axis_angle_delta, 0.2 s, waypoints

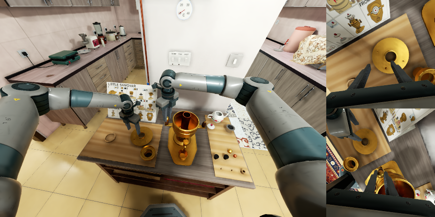R 591 -44 1015, 0 0 -100, 68 -73 0, 24. L 612 185 872, 0 0 -100, -51 -86 0, 74. Camera 140 -2 1516, 73 -3 -68, -4 -100 0

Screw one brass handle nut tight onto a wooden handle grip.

right position: -0.1 0.0 0.0; rotation: 0.00 0.00 -1.00 35.9; gripper: 0.0
left position: -0.1 -0.1 0.0; rotation: 0.97 -0.11 -0.23 0.1
